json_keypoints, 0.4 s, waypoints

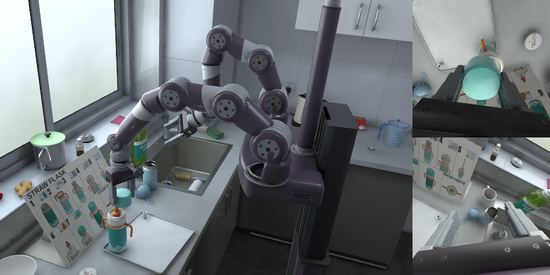R 465 -199 341, 79 -4 -62, 28 -87 41, 81. L 544 120 231, -1 -1 -100, 61 79 -1, 61. Base. Camera 104 1162 995, 13 -90 -42, -98 -18 6
{"right": {"points": [370.9, -195.1, 415.1, 451.1, -155.4, 320.4, 479.7, -243.4, 362.1]}, "left": {"points": [544.5, 121.4, 351.1, 568.3, 152.5, 230.7, 518.9, 88.4, 231.6]}, "base": [0.0, 0.0, 0.000]}

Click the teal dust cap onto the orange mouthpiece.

{"right": {"points": [370.9, -195.0, 415.2, 451.1, -155.3, 320.5, 479.6, -243.3, 362.1]}, "left": {"points": [563.0, 134.8, 346.2, 584.8, 165.1, 226.0, 540.5, 103.9, 226.3]}, "base": [0.0, 0.3, 0.000]}
